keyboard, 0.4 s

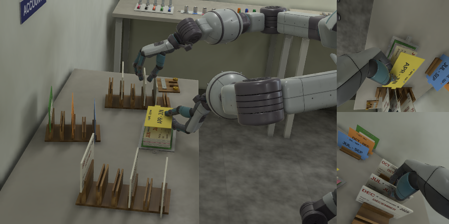R -27 785 2006, -22 98 -2, -97 -22 -6, 15, tips 21 40 153, 34 75 155, 10 76 155. L 71 825 1731, -78 18 60, -16 -98 10, 0, tips 21 -51 153, 29 -67 154, 6 -67 154. Base. Camera 907, 4 42 91, 100 -8 0

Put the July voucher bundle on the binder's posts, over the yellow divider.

R> a1 l4 x11 thumb 0 6 0 index 0 -6 0 middle 0 -6 0 L> f3 s1 l4 thumb -6 35 17 index 1 -23 11 middle -1 -12 7
